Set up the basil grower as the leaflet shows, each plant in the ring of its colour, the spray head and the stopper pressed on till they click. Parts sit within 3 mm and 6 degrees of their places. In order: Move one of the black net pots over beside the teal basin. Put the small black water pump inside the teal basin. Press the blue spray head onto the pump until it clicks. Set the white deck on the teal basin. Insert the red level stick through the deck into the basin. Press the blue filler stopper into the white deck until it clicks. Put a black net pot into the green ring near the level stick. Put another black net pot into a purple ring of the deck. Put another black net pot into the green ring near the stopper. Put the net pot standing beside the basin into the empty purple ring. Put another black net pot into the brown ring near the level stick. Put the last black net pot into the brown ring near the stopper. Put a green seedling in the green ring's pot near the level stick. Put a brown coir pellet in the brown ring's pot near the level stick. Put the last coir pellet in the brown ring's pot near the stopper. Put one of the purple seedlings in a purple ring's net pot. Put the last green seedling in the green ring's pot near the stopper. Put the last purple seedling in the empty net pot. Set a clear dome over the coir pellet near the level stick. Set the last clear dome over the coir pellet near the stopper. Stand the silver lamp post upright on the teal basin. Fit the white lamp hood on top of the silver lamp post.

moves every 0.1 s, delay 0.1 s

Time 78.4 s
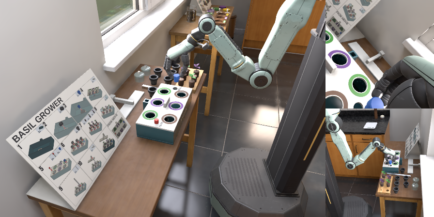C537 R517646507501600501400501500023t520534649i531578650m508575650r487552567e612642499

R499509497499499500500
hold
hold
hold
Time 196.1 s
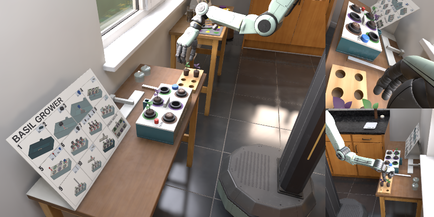C537 R534652562499600500425499434043t519526649i531587650m508589649r487548580e620593531

R499520500i500499500m500498500
R499521500i500499500
R500521500
R500519500
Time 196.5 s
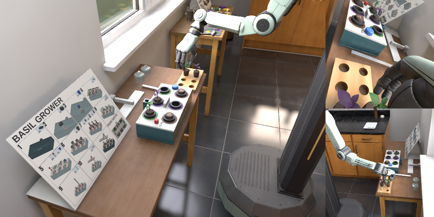C537 R534662562500600500425500434042t519525648i531587650m508587650r487548580e619592532

R500513500
R500508500
R500504500501501500500
hold
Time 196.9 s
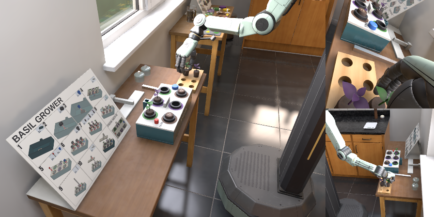C537 R534667562500600500425500434042t519525648i531587650m508587650r487548580e618592532

hold
hold
Rt500502500i500498500m500498500
Rt500504500i500495500m500496500
Rm500496500
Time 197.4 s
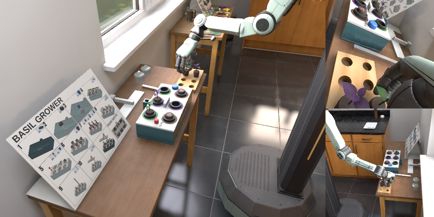C537 R534667562500600501424501435040t520526648i531586650m508586650r487548580e618592532

Rt500504500i500495500m500496500
Rt500504500i500495500m500496500
Ri500495500m500496500
Rt500504500i500495500m500496500
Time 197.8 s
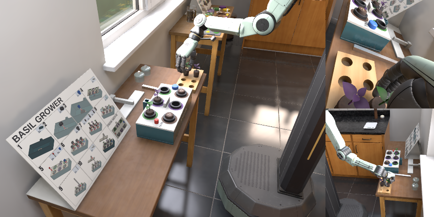C537 R534667562500600501424501435030t520531649i531579650m508581650r487548580e618592532

Rt500504500i500495500m500496500
Rt500499500i500501500m500496500
Ri500501500m500499500
Rt500505499i499497499r500500499
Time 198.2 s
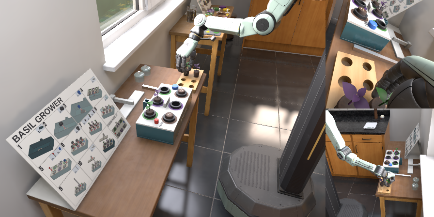C537 R534667562500600501424501435027t519531649i531577650m508577650r487548580e618592532

Rt501510498i499494499m500498499r500500497
R501497500t500508499i499495499r500500496
R501488500m500497499
R498479496500501500500i499495499r500500496
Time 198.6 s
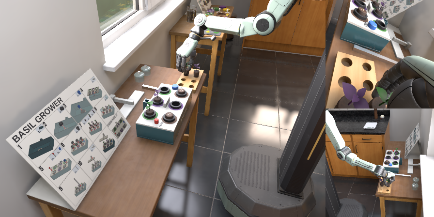C537 R534666562500600501424501434025t519533649i531577650m508577650r487548577e619592532

R492473485500506500500t501508498m500496498
R486472472500511500500t501509498r500500497
R482476463500513500500t501510497i500494498r500501497
R480480458499514500500m500496499r500501497
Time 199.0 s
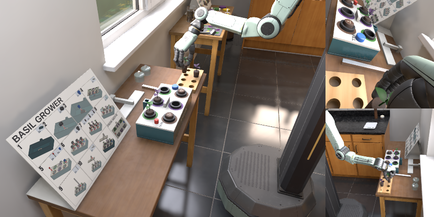C537 R530654553500600501417501444024t519533649i530576650m508577649r487549573e622594526

R479483457499515501500r500501497
R479484457500515501500r500501497
R480485457500515501500
R479486457499515501500
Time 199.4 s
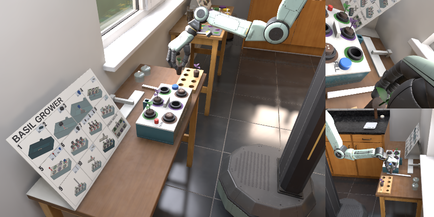C537 R522647536501600501408501462024t519533648i531576650m508577650r487550569e626596518

R479487456499515501500t502510498r500502499
R479488456500515501500
R479489456500515500500
R479491457499514501500
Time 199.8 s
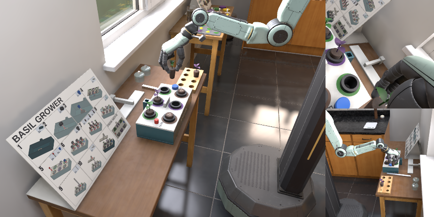C537 R511641514500600501401500487024t519533648i531576650m508577650r487552568e625597512

R482497462499512501500
R486503470500510501500
R492508483500506500500
R497510494499503500500
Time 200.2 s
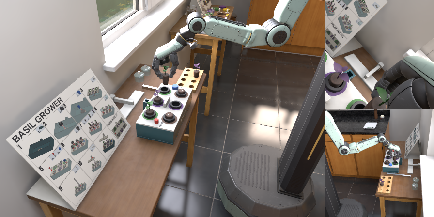C537 R503641499500600501400500505024t520533648i532576650m508577650r487552568e619595507

hold
hold
R500500500t501507499i499496499
Rt500506499i499497499m500497498
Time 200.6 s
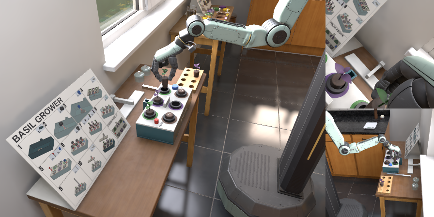C537 R503643498500600500400500507023t520534648i531575650m508577650r487552568e619595506

R499502500500500501500
R498509499501502502500m500497499r500499500
R498517498501503502500
R499522499
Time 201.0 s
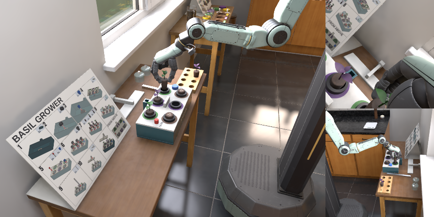C537 R502645498499600500400498508024t520533649i531575650m508577649r487552568e619595506

R499522500
R500516500t501508498m500496498
R500510500t501509498i499496499
Rt500507499i499497500m500497499
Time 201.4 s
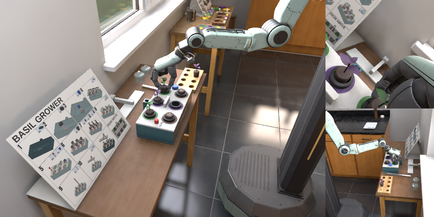C537 R502654498498600501400498509023t520533648i531575650m508577649r487551568e620595506

hold
Rt500507499i499496499m500496499
Rt501508498i499495498m500495498
R500500500t501509498
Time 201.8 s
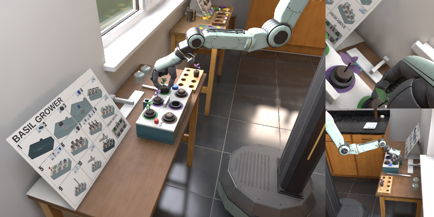C537 R502654498498600501400497509023t520534649i531575650m508577650r487551568e620595506

hold
hold
hold
Rt500507498i500497499m500496499
Rt500502500i500499500m500499500
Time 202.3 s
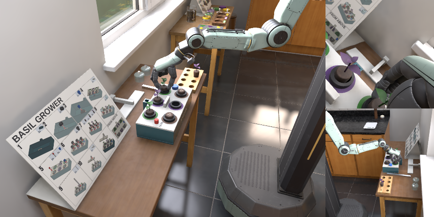C537 R502654498498600501400498509023t520534649i531575650m508577649r487551568e620595506

Rt500499500i500501500m500501500
hold
Rt500499500i500501500m500501500
Rt500499500i500501500m500501500
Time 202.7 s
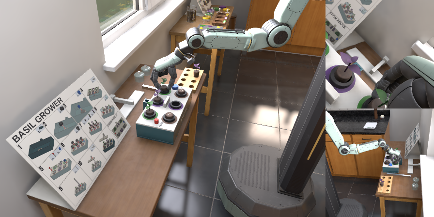C537 R502654498498600501400498509026t520532649i531576650m508578650r487551568e620595506

Rt500497500i500503500m500503500
Rt500494500i500508500m500507500r500499503
Rt500494500i500509500m500507500r500499506
Rr500499506
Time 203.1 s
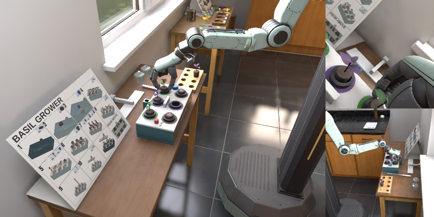C537 R502654498498600501400497509032t519529649i531580650m508582650r487551568e620595506

Rr500499507
Rm500501500r500499506
R500499500i500501500r500499505
R500491500
